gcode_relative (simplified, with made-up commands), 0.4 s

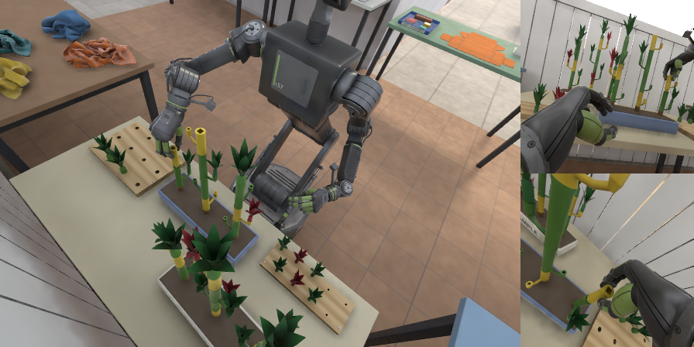R 515 -133 250, 3 1 -100, 99 17 3, 17, tips 15 28 124, 24 61 126, 6 60 125, -10 43 56, -22 42 51. L 269 213 74, 57 -74 -35, -76 -32 -56, 28, tips 14 -25 125, 24 -68 125, 6 -69 125, -10 -41 66, -21 -40 59. Base. Camera 801 367 872, -53 -31 -79, -64 76 13

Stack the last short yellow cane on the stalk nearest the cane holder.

T1 G91 G1 X-0.1 Y-0.1 Z-9.3 A0.0 B0.0 C1.0 S2.2
T2 G91 G1 X0.0 Y0.0 Z0.0 A0.0 B0.0 C0.0 S28.4
